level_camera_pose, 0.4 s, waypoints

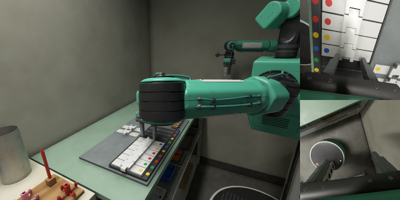R 592 198 1211, 0 100 0, 61 0 79, 110. L -22 402 687, 0 100 0, -88 0 47, 54. Base. Camera 465, -1 30 95, 100 4 0
R648549553500600500561500579110 L494601422500600500412500547054 B500500500

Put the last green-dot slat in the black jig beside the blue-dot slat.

R648550553500600500561500579110 L472603457500600500412500547057
